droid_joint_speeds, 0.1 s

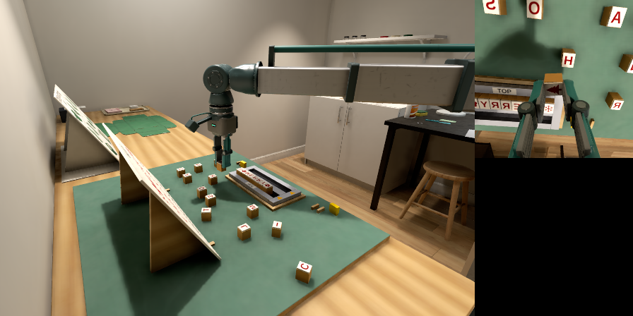R joints 50 90 172 180 0 -90 -58, 568 -627 89, 0 0 -100, 14 -99 0, 21. Torso joints 641. Base. Camera 899 -44 370, -51 -77 -38, -83 55 -1

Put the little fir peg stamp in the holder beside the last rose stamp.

[-0.09, 0.00, -0.090, -0.091, -0.02, 0.01, 1.95, 0.87, 0.000, 0.000, 0.000, 0.00]
